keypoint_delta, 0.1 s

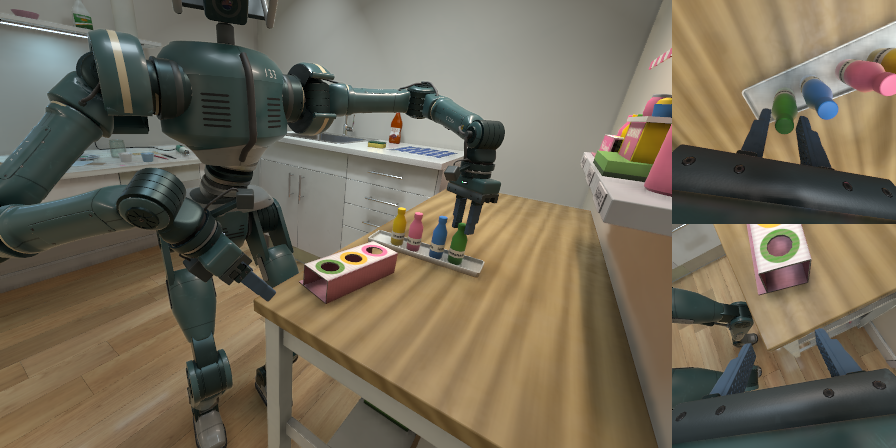R -118 288 440, 48 78 39, 64 -1 -77, 74. L 321 249 665, 0 100 -1, -33 1 94, 32. Base. Camera 351, 3 37 93, 100 -7 0

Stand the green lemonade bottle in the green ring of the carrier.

R500500500 L500502500500499499500499499
